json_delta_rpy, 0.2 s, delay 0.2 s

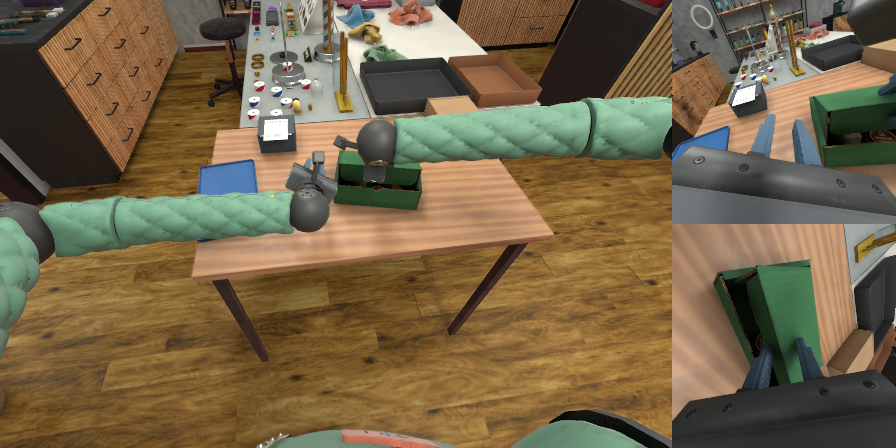R 771 -158 124, 59 -12 -80, 78 -16 60, 33. L 765 -2 143, 96 -8 -26, -19 -88 -43, 25. Head -5 50. Camera 140 -7 666, 63 -5 -77, -8 -100 0

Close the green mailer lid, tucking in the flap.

{"right": {"position": {"x": -4.1, "y": 0.4, "z": -2.1}, "rotation": {"roll": 1.4, "pitch": 7.2, "yaw": 0.1}, "grip": 0.54}, "left": {"position": {"x": 15.4, "y": 15.2, "z": 2.9}, "rotation": {"roll": 7.6, "pitch": -1.9, "yaw": -0.4}, "grip": 0.26}}
